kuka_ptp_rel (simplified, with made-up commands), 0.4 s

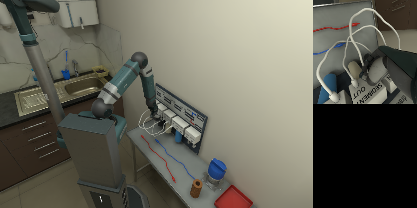R joints 31 49 122 -13 -104, 436 -270 977, 8 -73 -68, 45 63 -63, 0, tips 18 38 105, 19 53 107, 6 43 70. Torso joints 859. Base. Camera -619 -429 1933, 79 15 -59, 21 -98 3

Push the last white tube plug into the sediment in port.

PTP_REL {A1 0.28, A2 0.61, A3 -2.22, A4 1.69, A5 -0.25}
SET_thumb({thumb_x -0.2, thumb_y 1.5, thumb_z -1.0})
SET_middle({middle_x 0.1, middle_y -0.1, middle_z -3.8})
